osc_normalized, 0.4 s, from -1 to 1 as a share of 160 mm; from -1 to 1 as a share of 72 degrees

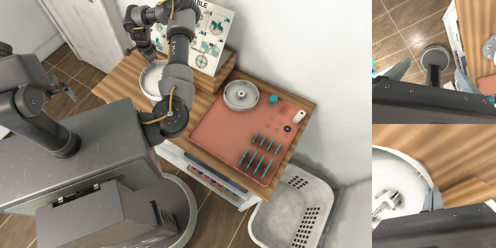R 568 -286 141, 0 -2 -100, 96 28 -1, 1. L 371 110 312, 0 0 -100, 0 -100 0, 110. Base. Camera -242 -226 1003, 44 -11 -89, -35 -93 -6

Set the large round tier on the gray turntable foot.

[-0.002, -0.001, -0.419, 0.000, 0.000, 0.000, 0.99, 0.000, 0.000, 0.000, 0.000, 0.000, 0.000, -1.00, 0.000, 0.000, 0.000]
